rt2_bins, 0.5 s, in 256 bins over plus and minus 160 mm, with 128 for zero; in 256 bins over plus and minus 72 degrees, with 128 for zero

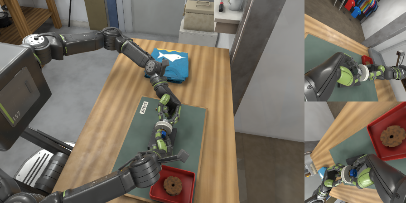R 593 33 93, -27 95 -13, 44 1 -90, 20, tips 15 30 123, 24 65 125, 6 65 125, -10 40 59, -21 40 54. L 591 96 94, -9 -97 -23, -94 0 35, 15, tips 17 -32 123, 24 -62 125, 6 -62 124, -10 -43 56, -22 -42 51. Base. Camera 664 -398 742, -16 65 -74, 97 25 1

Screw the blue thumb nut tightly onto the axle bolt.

0 129 128 128 128 168 128 241 128 129 128 128 128 128 128 128 128 128 129 126 128 128 127 127 128 128 128 90 128 255 127 128 129 128 128 128 128 128 128 128 128 128 128 128 128 128 128 128
